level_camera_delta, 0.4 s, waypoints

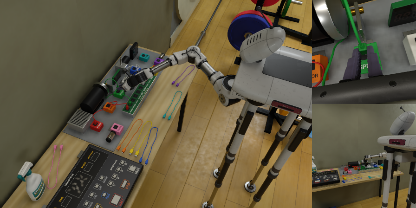R -181 1483 1444, -65 71 27, 39 0 92, 13. Base. Camera 2415, 3 75 66, 100 -4 0

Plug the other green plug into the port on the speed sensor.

R500513500500500500487 B500500500
